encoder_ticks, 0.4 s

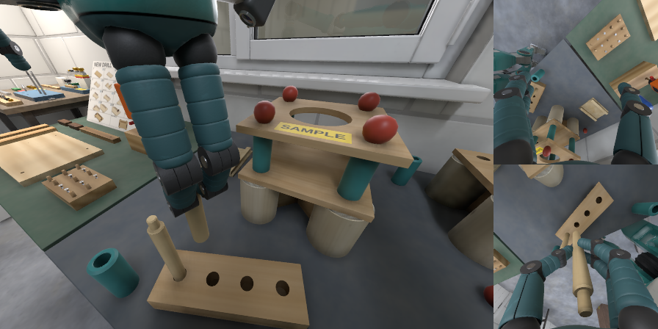R joints 97 26 -71 114 89 -92 -112, 301 52 217, 0 0 -100, -78 -63 -1, 5, tips 0 -11 144, 12 11 146, -12 12 146. L joints 110 88 -94 109 -72 83 61, 429 332 294, 0 0 -100, 94 34 0, 126, tips 0 75 146, 12 -74 147, -12 -74 147. Torso joints 474. Base. Head 0 34. Camera 196 0 304, 82 0 -57, 0 -100 0
3153,2343,1236,3342,3064,1007,779,5,0,-11,144,12,11,146,-12,12,146,3303,3050,973,3284,1225,2988,2738,126,0,75,146,12,-74,147,-12,-74,147,474,0,0,2048,2050,2440

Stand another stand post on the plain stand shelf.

3208,2475,1331,3393,3205,946,846,0,0,4,137,12,-2,140,-12,-1,140,3301,3047,972,3283,1225,2987,2738,126,0,75,146,12,-74,147,-12,-74,147,475,0,0,2048,2049,2440
